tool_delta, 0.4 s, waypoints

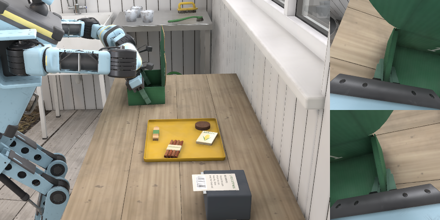R -92 648 1615, 43 90 3, 6 0 -100, 9. L -100 647 1850, 45 89 4, 7 1 -100, 9. Base. Camera 669, -1 40 92, 100 3 0

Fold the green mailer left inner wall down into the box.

R500501502500502499521 L500499503500500499521 B500500500
